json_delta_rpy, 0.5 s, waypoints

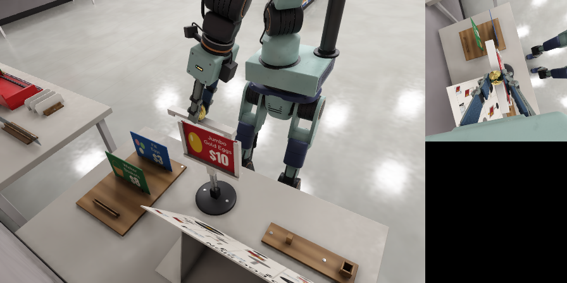R 508 -7 1112, 4 -33 -94, -100 1 -5, 32. Base. Camera 931 354 1513, -58 -46 -68, -55 83 -8

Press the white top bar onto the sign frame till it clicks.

{"arm": {"position": {"x": 12.1, "y": 6.5, "z": -8.6}, "rotation": {"roll": 0.1, "pitch": -0.3, "yaw": 0.1}, "grip": 0.00}, "base": {"forward": -0.2, "left": 0.0, "turn_left": 0.0}}
